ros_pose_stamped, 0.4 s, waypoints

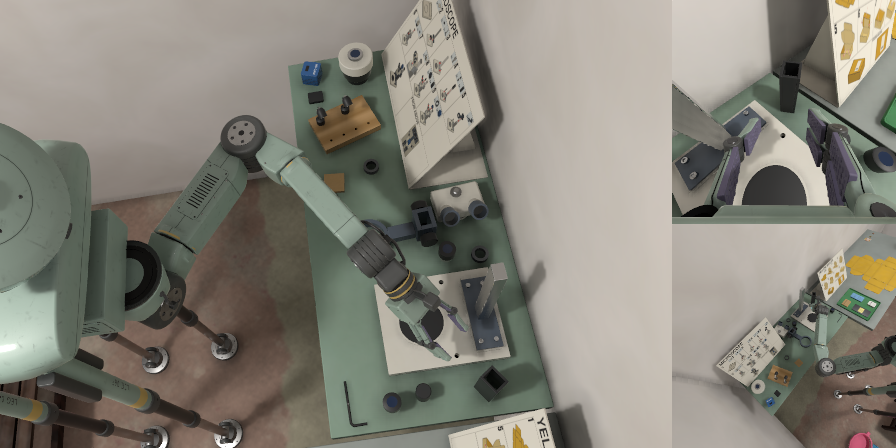R 789 -139 113, 52 -56 -64, -73 -68 1, 59. Base. Camera 647 -413 1295, -4 43 -90, 99 -12 -10
pose: {position: {x: 0.7894, y: -0.1388, z: 0.1130}, orientation: {x: 0.832, y: -0.359, z: 0.388, w: 0.171}}
gripper: {position: 0.0586}
base: {forward: 0.0000, left: 0.0000, turn_left: 0.000}

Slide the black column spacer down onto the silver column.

pose: {position: {x: 0.8244, y: -0.1821, z: 0.1023}, orientation: {x: 0.785, y: -0.414, z: 0.409, w: 0.214}}
gripper: {position: 0.0587}
base: {forward: 0.0000, left: -0.0001, turn_left: 0.000}
